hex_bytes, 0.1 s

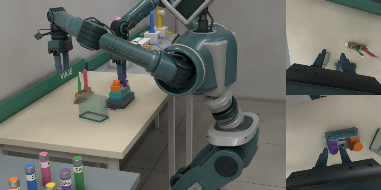R -104 512 1715, 0 100 0, -26 0 -97, 35. L -330 439 1604, 1 100 0, 32 0 95, 46. Base. Camera 617, -1 33 94, 100 3 0

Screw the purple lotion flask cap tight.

7FE80A7FD8027FD539AE7800800800800800800943800800800
